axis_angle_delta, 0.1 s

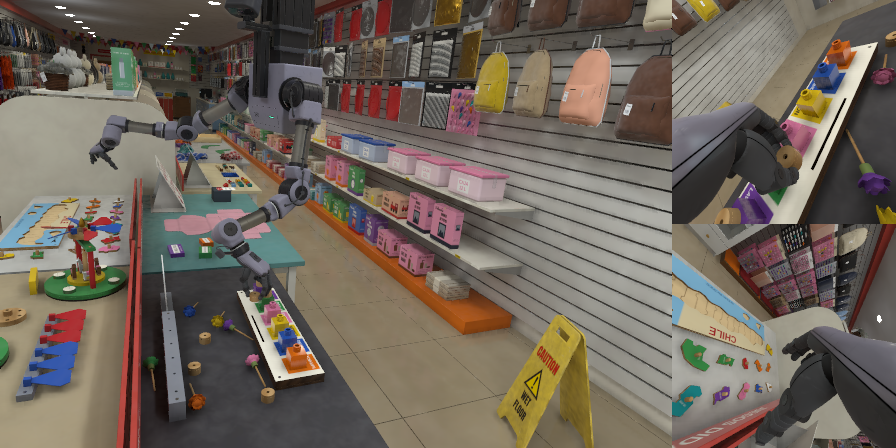R 542 -698 328, -35 -46 -82, 62 -77 16, 96, tips 15 -12 123, 26 105 124, 5 106 125, -16 106 122, -40 102 103. L 336 443 100, 1 0 -100, 68 -73 1, 26, tips 15 -25 124, 22 -67 125, 5 -66 125, -12 -43 56, -28 -40 51. Base. Camera 960 1614 745, -60 -75 -28, -79 60 8

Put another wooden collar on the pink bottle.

right position: 0.0 0.0 0.0
left position: -2.1 3.4 2.0; rotation: -0.01 0.03 1.00 25.2; gripper: 1.1; thumb: 0.1 -1.2 -0.3; index: -0.1 0.8 -0.2; middle: 0.0 0.5 -0.2; ring: 0.0 0.0 0.0; little: 0.0 0.0 0.0
base: 0.0 0.0 0.0
